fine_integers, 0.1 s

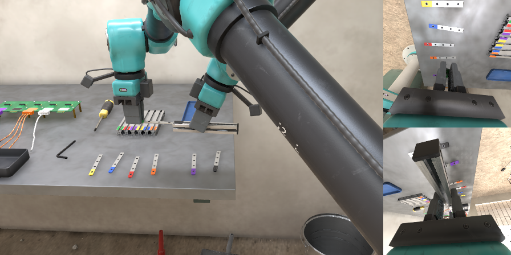R 646 26 120, 30 28 -91, -68 74 0, 20. L 763 133 125, 0 0 -100, 68 -74 0, 9. Camera 38 476 463, 74 -52 -42, -59 -81 -4
64579,2601,12029,-9941,25481,2200,1975,76253,13319,12537,29239,11390,7,904

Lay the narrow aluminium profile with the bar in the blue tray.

64570,2603,12041,-9950,25480,2202,0,75692,12860,12737,29231,11384,-24,0
